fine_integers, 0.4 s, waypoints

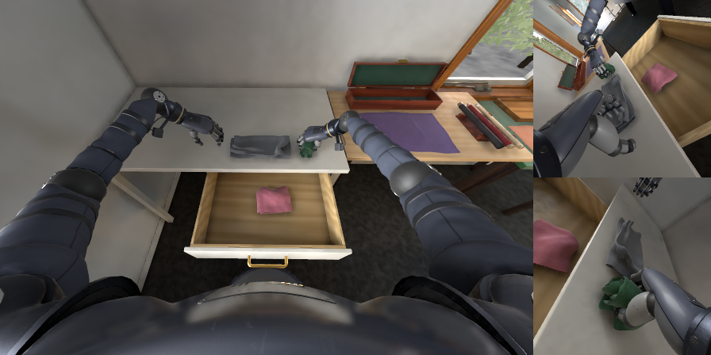R 675 -189 824, 15 2 -99, 24 97 5, 20, tips 16 34 122, 21 68 124, 4 70 124, -12 70 122, -28 71 109. L 619 225 921, 13 -4 -99, 1 100 -4, 56, tips 15 -11 125, 21 -82 126, 4 -82 125, -13 -83 121, -28 -85 109. Base. Head 0 57. Camera 120 0 1437, 54 0 -84, 0 -100 0
67500,-18871,82351,3652,29756,518,1987,1592,3410,12192,2092,6790,12433,416,7005,12423,-1231,6953,12171,-2752,7072,10897,61884,22495,92122,124,30063,-637,5642,1492,-1092,12456,2061,-8222,12576,419,-8245,12515,-1295,-8269,12116,-2760,-8454,10904,0,0,0,-6,9945

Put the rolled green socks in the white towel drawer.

67579,-18604,82317,3654,29755,525,1676,1593,3334,12321,2097,6448,12461,421,6782,12441,-1232,6434,12175,-2752,6657,10897,61817,22527,92099,124,30062,-636,5667,1498,-1101,12458,2042,-8313,12553,388,-8252,12506,-1273,-8193,12135,-2756,-8380,10961,85,-1,-4,50,9950
